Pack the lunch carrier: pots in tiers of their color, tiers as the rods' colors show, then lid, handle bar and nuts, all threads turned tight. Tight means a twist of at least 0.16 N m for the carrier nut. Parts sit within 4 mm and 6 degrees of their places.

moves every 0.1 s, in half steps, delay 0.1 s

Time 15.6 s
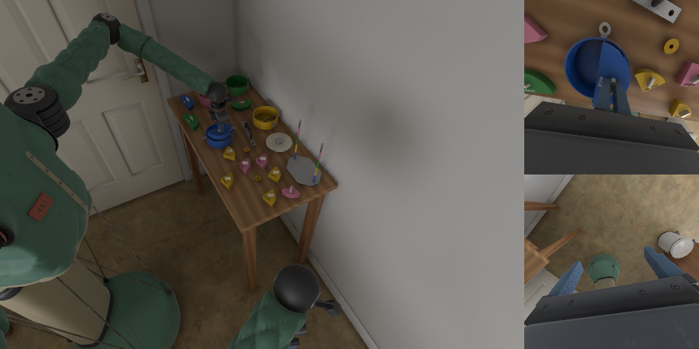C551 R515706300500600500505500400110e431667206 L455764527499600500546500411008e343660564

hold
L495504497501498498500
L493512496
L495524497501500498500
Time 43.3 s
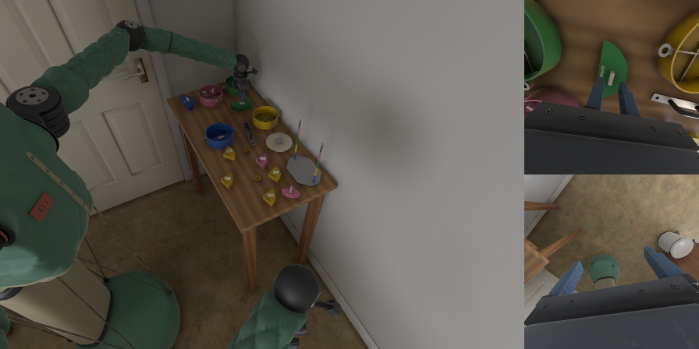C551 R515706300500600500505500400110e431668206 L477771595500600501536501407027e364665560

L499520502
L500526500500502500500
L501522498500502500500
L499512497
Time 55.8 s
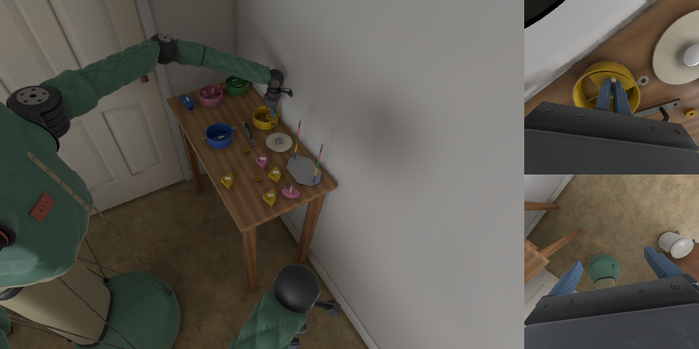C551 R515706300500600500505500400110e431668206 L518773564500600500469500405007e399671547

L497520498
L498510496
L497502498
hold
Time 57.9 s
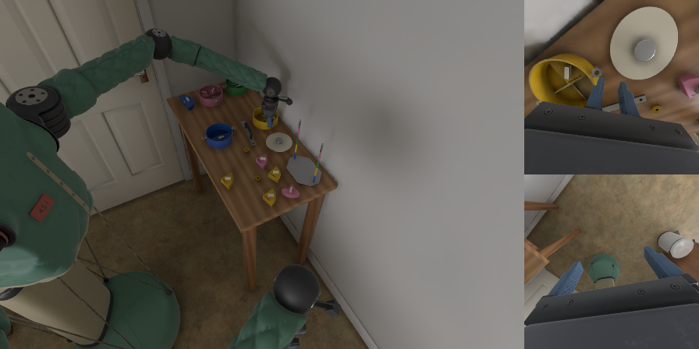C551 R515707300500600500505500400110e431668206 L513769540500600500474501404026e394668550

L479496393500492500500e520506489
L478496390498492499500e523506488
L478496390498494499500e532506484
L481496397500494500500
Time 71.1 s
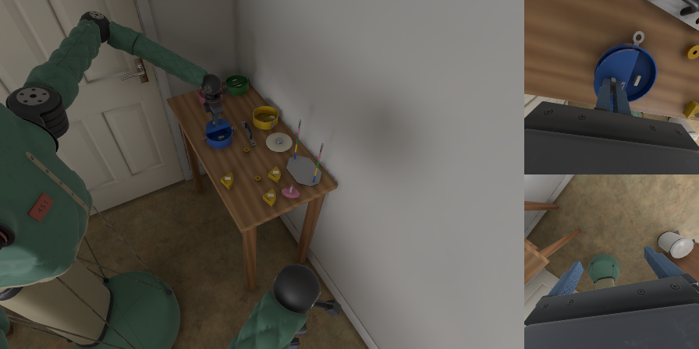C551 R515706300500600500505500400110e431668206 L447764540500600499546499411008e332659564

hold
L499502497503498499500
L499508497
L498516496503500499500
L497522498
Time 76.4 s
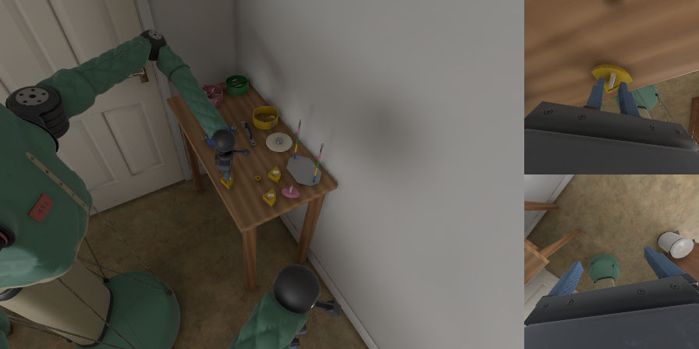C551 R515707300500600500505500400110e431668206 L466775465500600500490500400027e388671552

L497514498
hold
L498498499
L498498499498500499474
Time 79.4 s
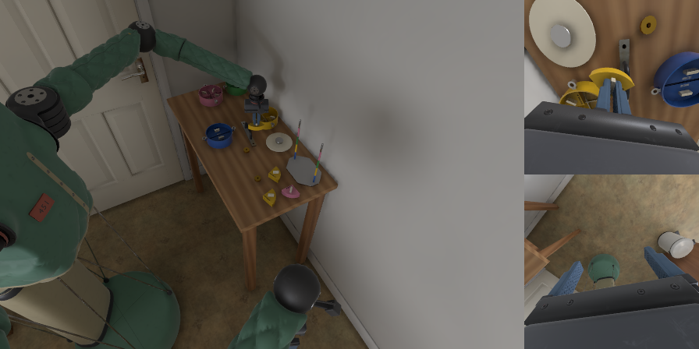C551 R515707300500600500505500400110e431668206 L498763541500600499400500504007e379664557

L529498570503534499500
L519498548501518498500
L509502528500508500500
L503498511
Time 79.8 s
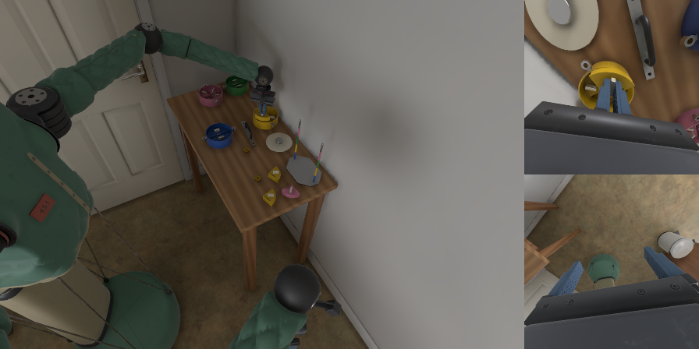C551 R515707300500600500505500400110e431668206 L505763557500600500405500530007e384665555

hold
hold
hold
hold
hold
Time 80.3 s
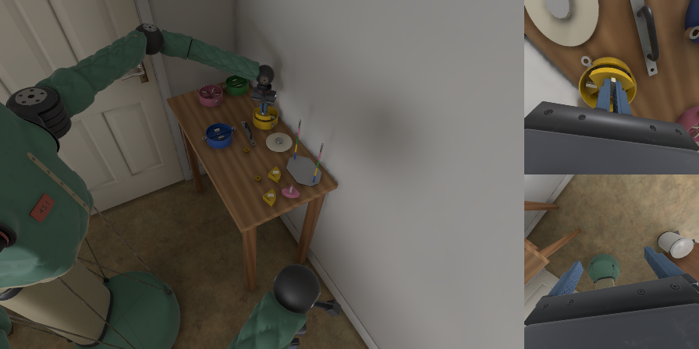C551 R515707300500600500505500400110e431668206 L506764559500600500405500531007e385665554

hold
L498494496
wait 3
L498502499
L498510499
L498516499
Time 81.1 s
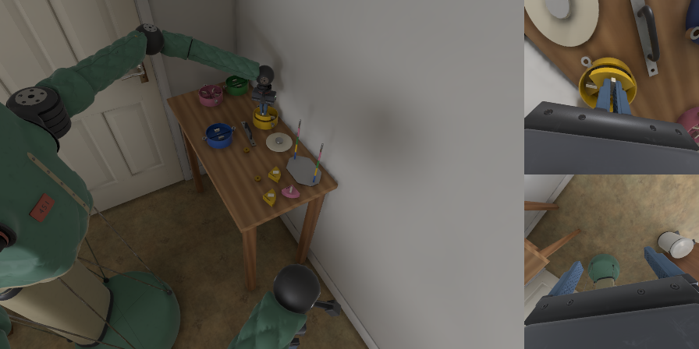C551 R515706300500600500505500400110e431668206 L506765559500600500405500531007e385665554

L497522498
L498528496
L498530496
L498530496
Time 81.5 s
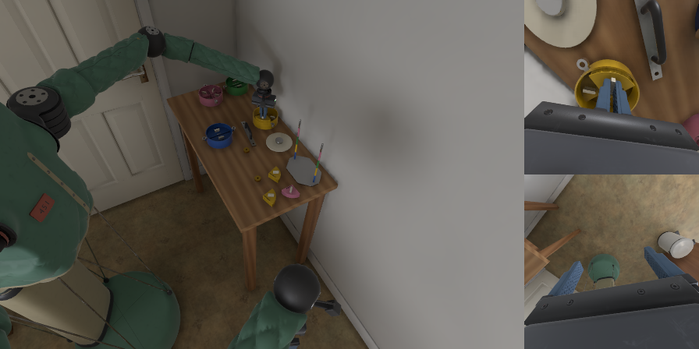C551 R515707300500600500505500400110e431668206 L506771559500600500405500531007e387667553

L497526498e527512486
L499518497501500498500
L499510497
L497504498
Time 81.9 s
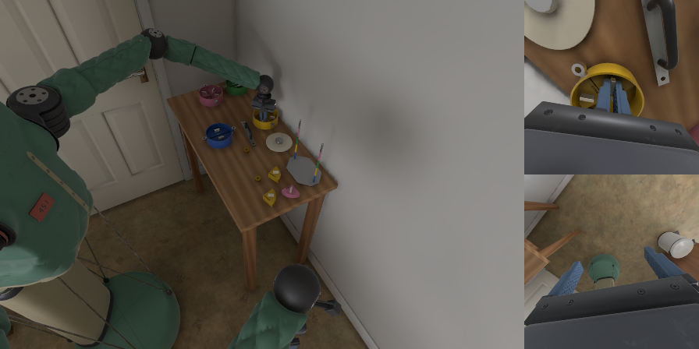C551 R515707300500600500505500400110e431668206 L506777559500600500405500531007e389669552

L497498498
hold
hold
L497496498500500500519
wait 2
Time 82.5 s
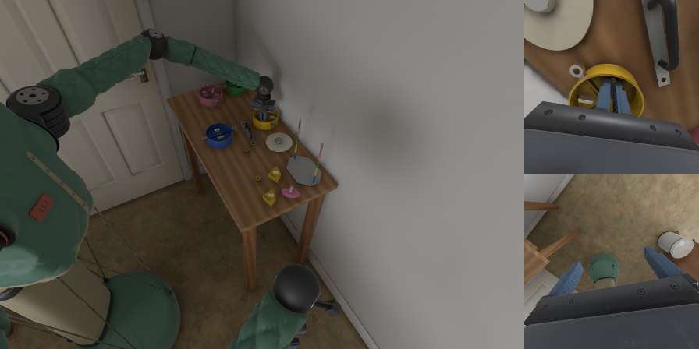C551 R515707300500600500505500400110e431668206 L505778559500600500405500531007e389670552

hold
hold
hold
L499488497
L499476497
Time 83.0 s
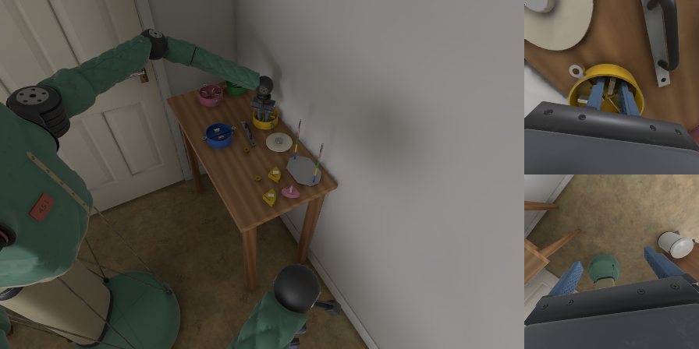C551 R515707300500600500505500400110e431668206 L505778559500600500405500531026e389670552

L500464488500502500500
L500454472500504500500
L502460445502512501500
L505476411502524501500e525494489
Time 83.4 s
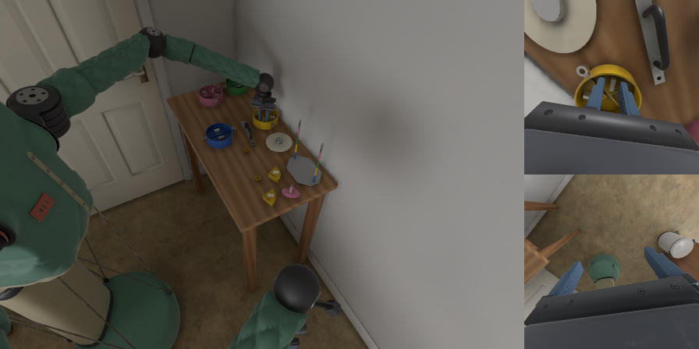C551 R515707300500600500505500400110e431668206 L506771556500600500405500533026e387668553

L507490388500534500500e534498485
L509494385500538500500e538504483
L507498384500538500500e544506479
L508498382500540500500e553508475
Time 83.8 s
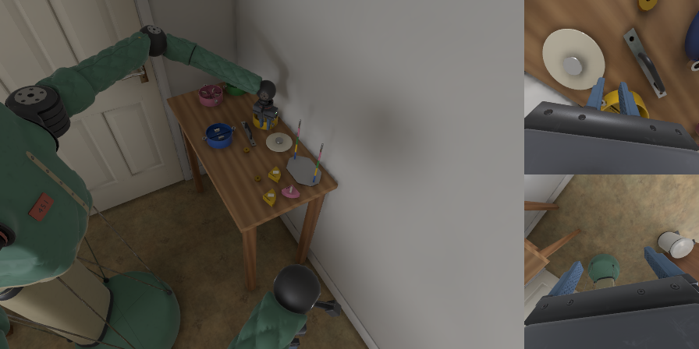C551 R515706300500600500505500400110e431667206 L507769534500600501416500554026e390666552

L507496379500540500500e554506474
L507496379500540500500e553510473
L508494382497540501500e560510468
L507496384499540502500e565508464
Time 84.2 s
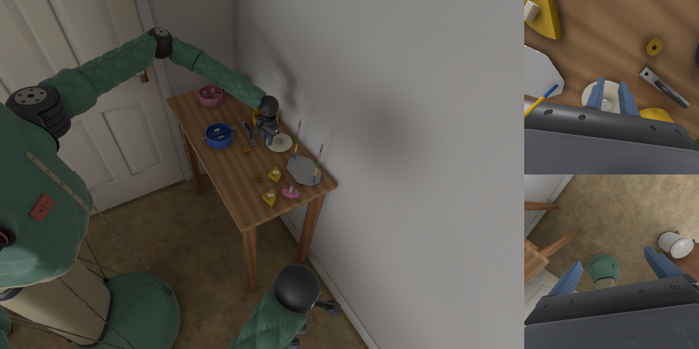C551 R515707300500600500505500400110e431668206 L510769508500600501436499577026e398666549

L507496384500538500500e563506463
L506496381500540500500
L505496383500540500500
L506498381500540500500e570512451
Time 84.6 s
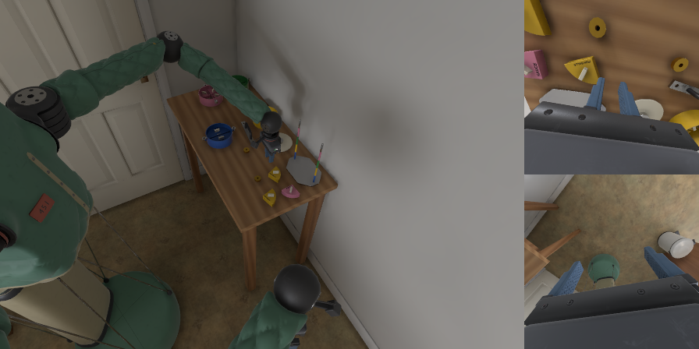C551 R515707300500600500505500400110e431668206 L511769483500600501462499592026e408667542

L504498382500540500500e573510445
L503496386500538500500e569510445
L499498393498534499500e563512447
L497502410498524499500e557512450
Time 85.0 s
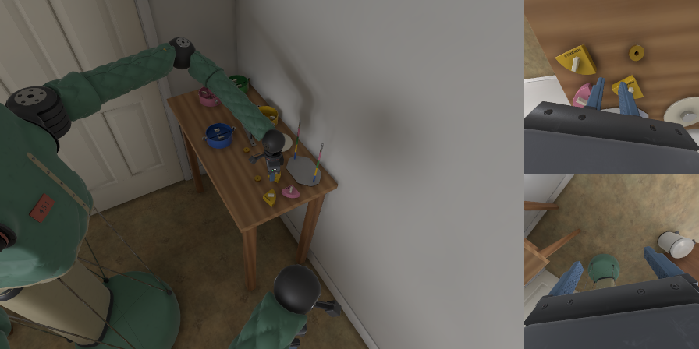C551 R515707300500600500505500400110e431668206 L513769457500600501491499600026e421668533

L495506437500514500500
L495510465
L496508486
L498502496
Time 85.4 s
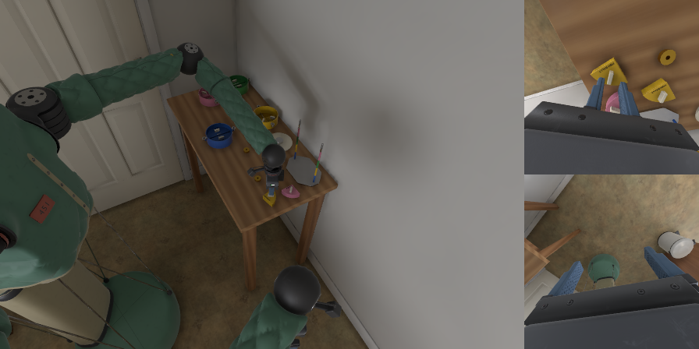C551 R515707299500600500505500400110e431668206 L512771442500600501504499600026e429669526

L497498501498502499500
hold
L499498502500500500500
L499502502
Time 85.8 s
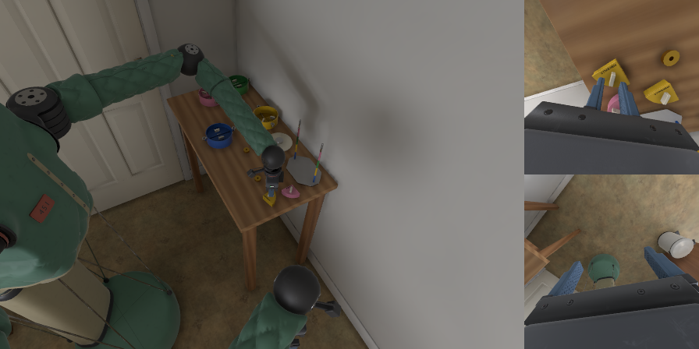C551 R515707300500600500505500400110e431668206 L512771442501600500505500600026e429670526

L499508502499500502500
L498516503
L498526503
L496526502
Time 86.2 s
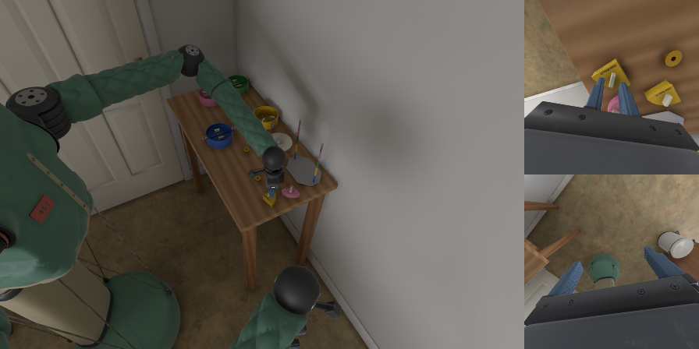C551 R515707299500600500505500400110e431668206 L513774442500600500505500600026e429671526

L497518501
L499508502
hold
L497498501
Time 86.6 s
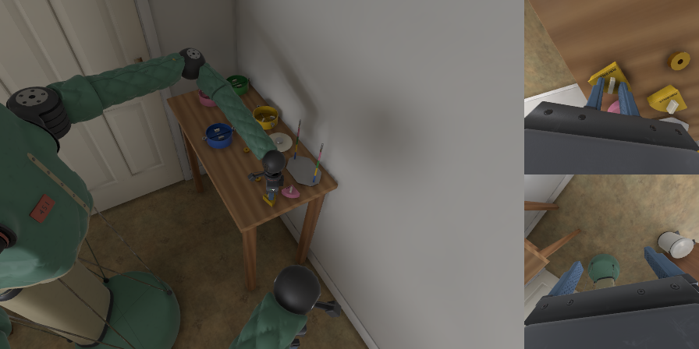C551 R515707300500600500505500400110e431668206 L513778442500600500505500600026e429674525

L497498501500500500474
hold
hold
hold
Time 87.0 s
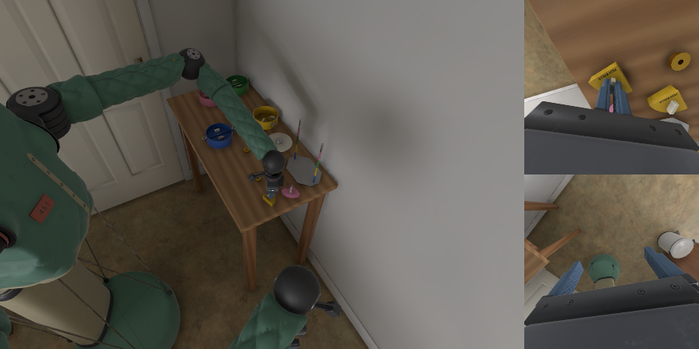C551 R515707300500600500505500400110e431668206 L512779442499600500505500600008e429674525

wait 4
L496498502
hold
hold
hold
L499484502
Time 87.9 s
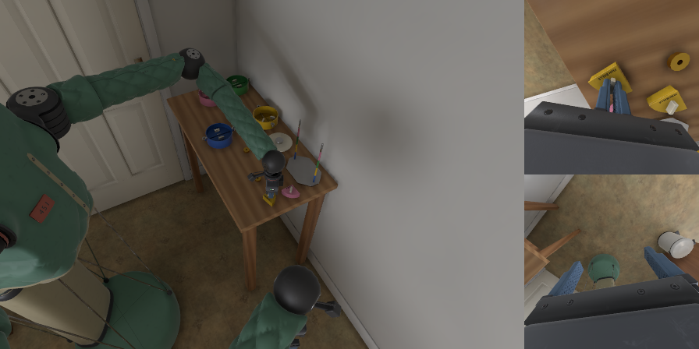C551 R515707300500600500505500400110e431668206 L512779442499600500505500600007e429674525

L498468503
L499442509500494500500e502480501
L498426520500486500500e495470509
L499436541500472500500e487476515
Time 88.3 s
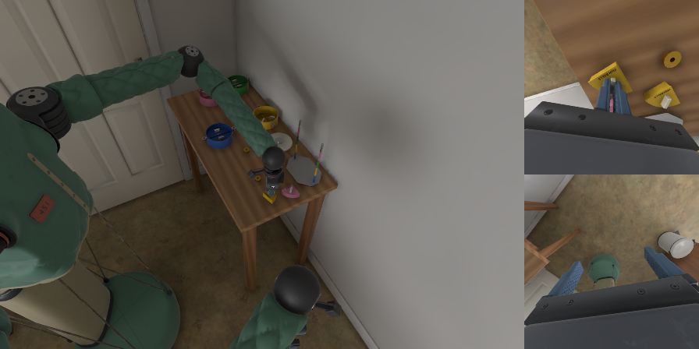C551 R515707300500600500505500400110e431668206 L513772443500600500503500600007e428671527

L498462563500458500500e475490523
L497482577500450500500e473496523
L496492588500444500500
L494496591500440500500
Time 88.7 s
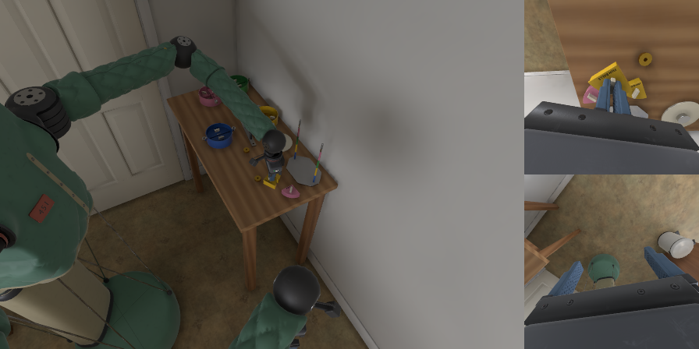C551 R515707299500600500505500400110e431668206 L513763455500600500474500597007e421666534

L490498589500440500500
L488498592503440499500
L487498590503442499500e470498520
L487496590500440500500e471498518
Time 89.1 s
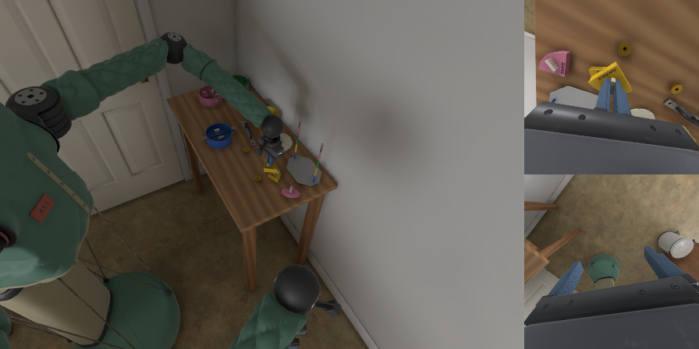C551 R515707300500600500505500400110e431668206 L511763475500600500434500575007e410666541

L488496585500440500500e472502516
L487498587500440500500e476502514
L486496589502442501500
L486494589502442501500
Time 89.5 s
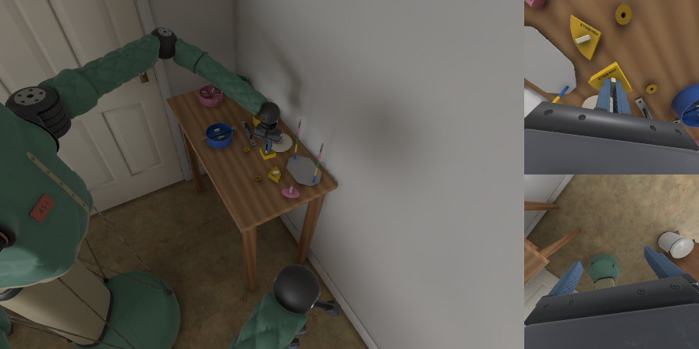C551 R515707300500600500505500400110e431668206 L509763495500600500407500537007e400665547

L485496586500440500500
L487496587501440498500
L488494585501442498500e484502507
L487494587500442500500e488500505
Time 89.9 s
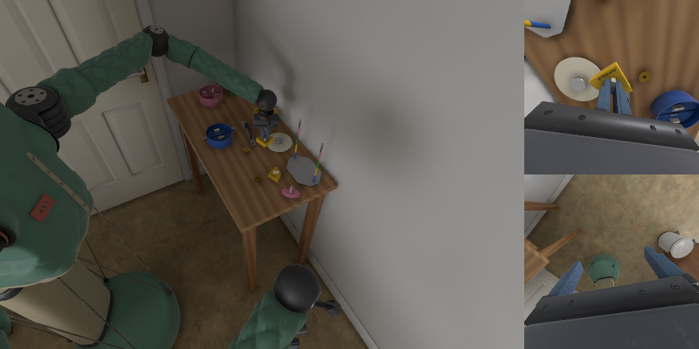C551 R515706300500600500505500400110e431668206 L506763515500600500400500492007e391665552

L487496587500440500500e491502504
L485496586503440499500e494500503
L486496589503440499500
L488492585500442500500
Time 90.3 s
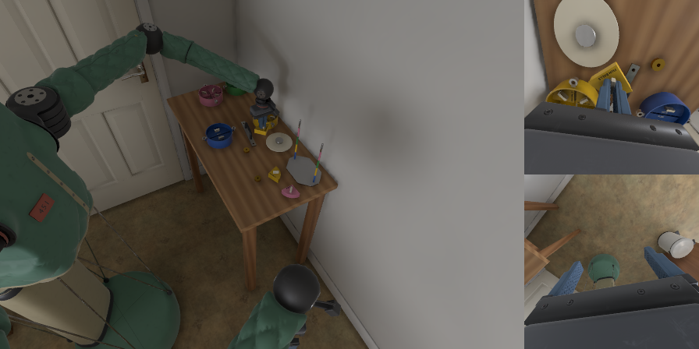C551 R515707300500600500505500400110e431668206 L504763535500600500414500449007e385664554

L486496584500442500500
L487496587500440500500
L486496584500444500500e509502496
L486496580503454499500
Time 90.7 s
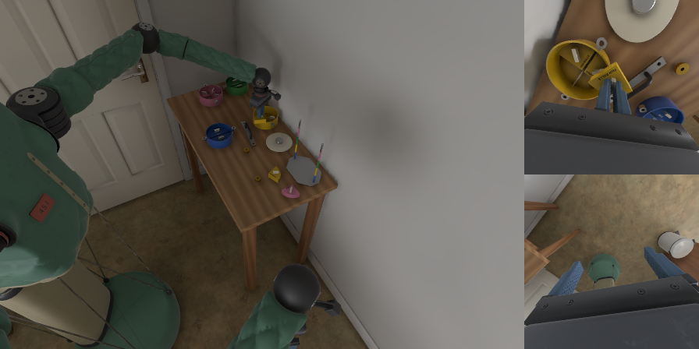C551 R515706300500600500505500400110e431668206 L501763554500600500445500417007e381665556

L489496567503468499500
L490500550500482500500
L494502527500494500500
L497498510
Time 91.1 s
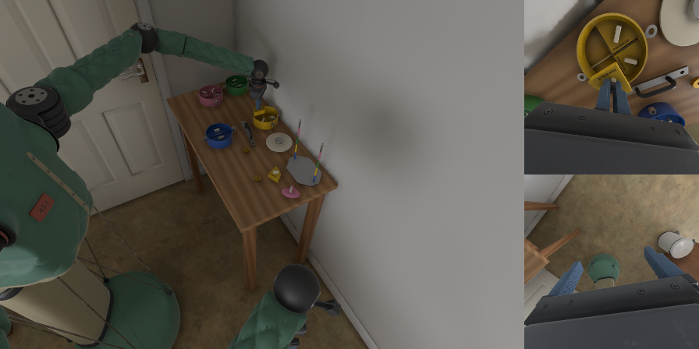C551 R515707300500600500505500400110e431668206 L499764570500600500468500405007e379665556

hold
hold
hold
L498496499
hold
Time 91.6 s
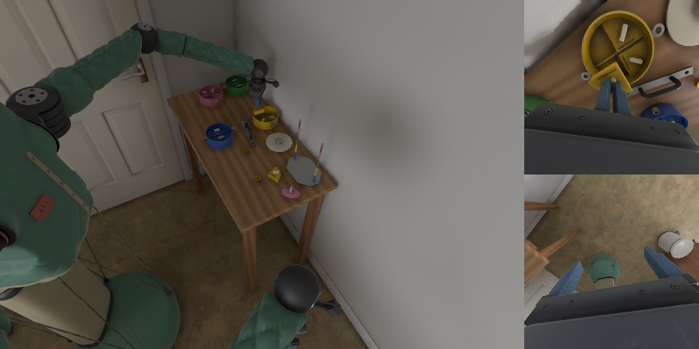C551 R515707300500600500505500400110e431668206 L499764571500600500469500405007e379665556

L498500496
L497504494
L499510495499500497500
L499518495
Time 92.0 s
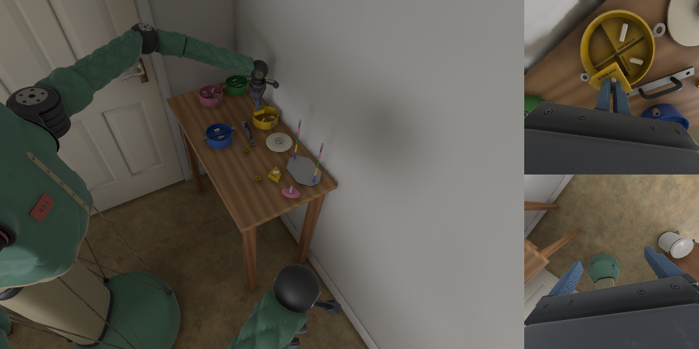C551 R515707300500600500505500400110e431668206 L499765571500600500469500405007e380666556

L498524496
L497528498
L496530500
L497530498e533512487
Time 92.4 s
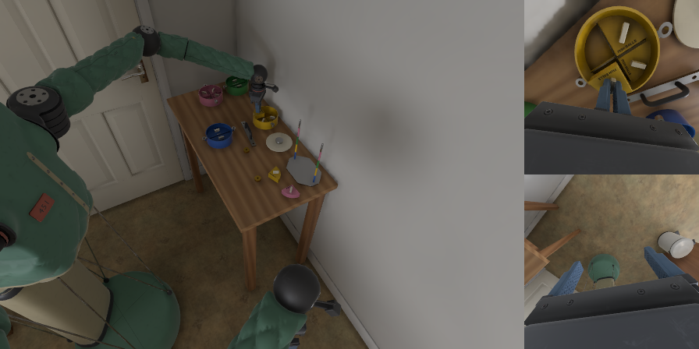C551 R515707300500600500505500400110e431668206 L499772571501600500469500405007e381668556

L499524497
L499514497
L497506498
hold
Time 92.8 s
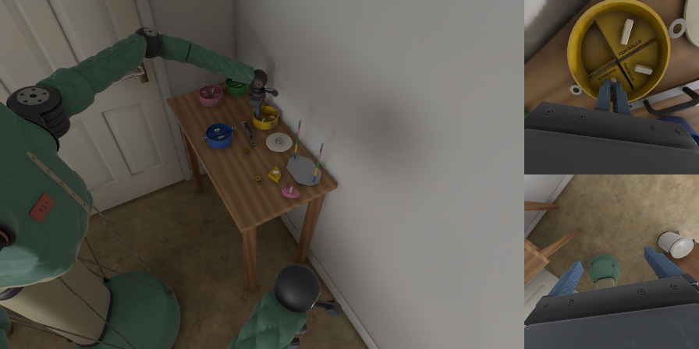C551 R515707300500600500505500400110e431668206 L499778571501600500469500405007e383669555

hold
L498498499500500500519
hold
hold
hold
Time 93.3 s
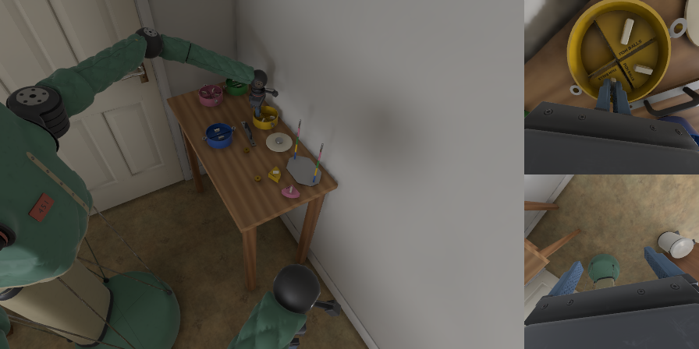C551 R515706300500600500505500400110e431668206 L499778571500600500469500405007e383669555

hold
hold
L497488498
L497476498
L499464490
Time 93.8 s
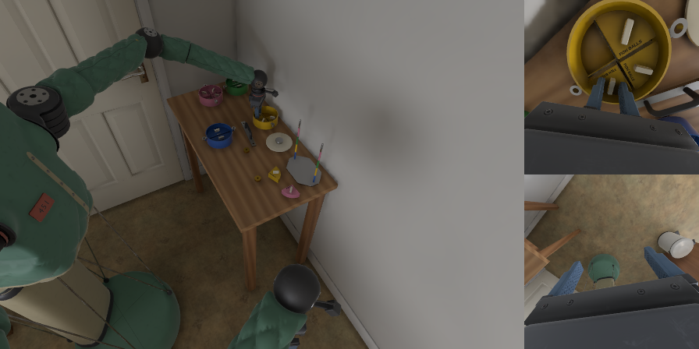C551 R515707300500600500505500400110e431668206 L499777571500600500469500405026e383669555

L503456474
L509460448500496500500
L515474418500490500500
L519488400501488503500e541500485
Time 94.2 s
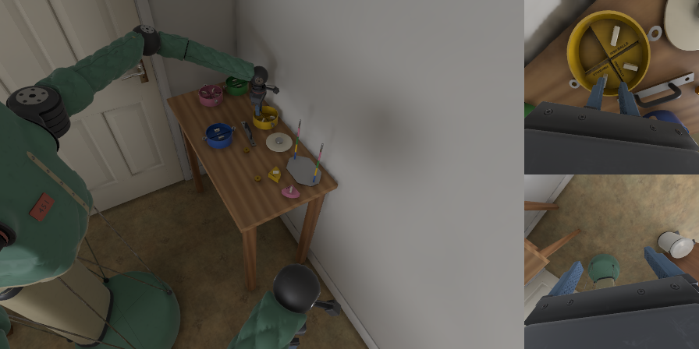C551 R515706300500600500505500400110e431668206 L500770565501600500470500405026e381667556

L520494389499486502500e545500482
L522496390500486500500e543504481
L519498386500486500500e554506478
L520496385500486500500
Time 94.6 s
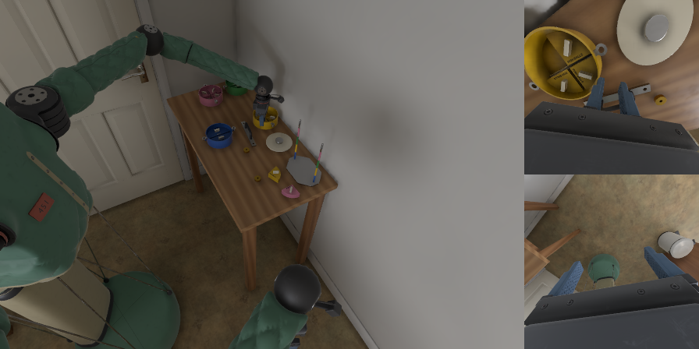C551 R516706300500600500505500400110e431668206 L505769543500600500480500402026e386666554

L520494389500486500500
L521496387498486499500
L521498387498486499500e568508466
L520498389500486500500
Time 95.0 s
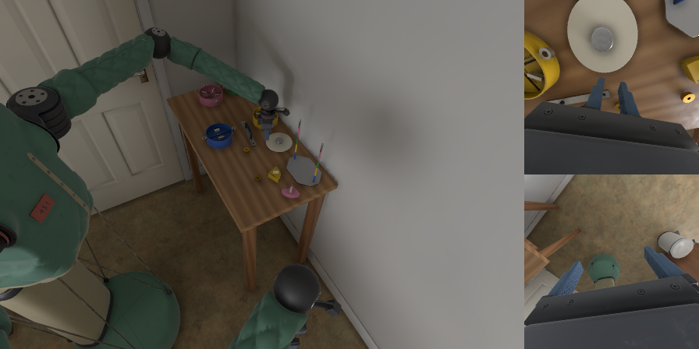C551 R515706300500600500505500400110e431668206 L510769518500600500491500400026e395667550

L521496387500486500500
L519498386500486500500
L519496391500486500500e573510454
L519496400500488500500e571506453
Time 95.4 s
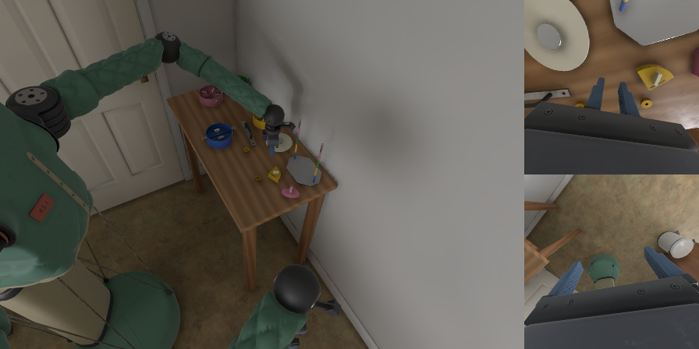C551 R515707300500600500505500400110e431668206 L515769494500600500502500400026e406669544

L515500418500492500500e559510458
L508506442498494499500
L504510465
L499508486
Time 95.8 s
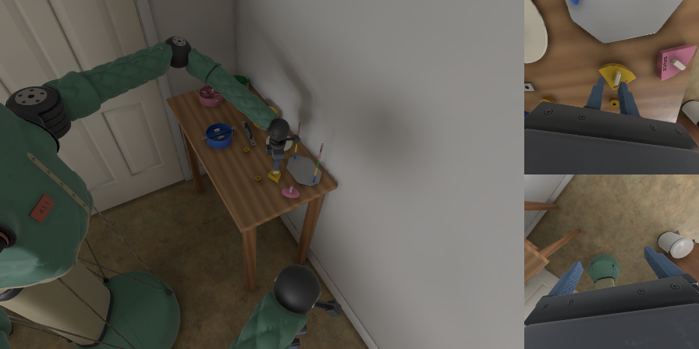C551 R515707300500600500505500400110e431668206 L518770475500600500509500400026e416669537

L499502495
hold
hold
L499504502
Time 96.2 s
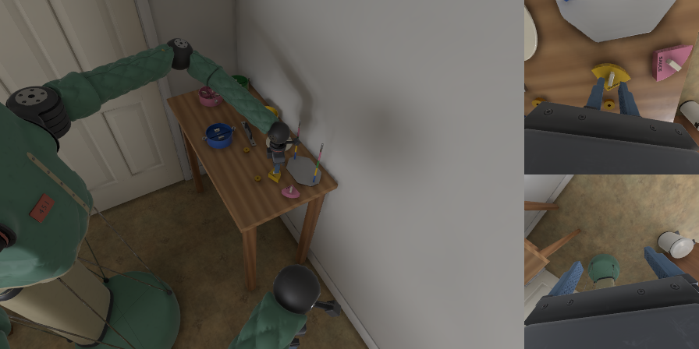C551 R515707300500600500505500400110e431668206 L519772473500600500509500400026e417670536

L499512502502500501500
L499522502
L499526502500500500500
L497522501
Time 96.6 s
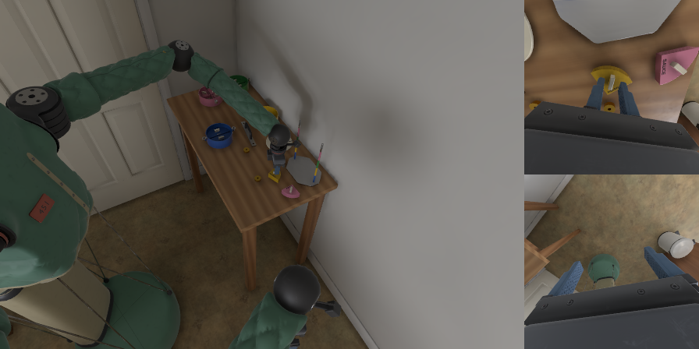C551 R515707300500600500505500400110e431668206 L519775474500600500509500400026e418672535

L497514498
hold
hold
L497496501500500500474
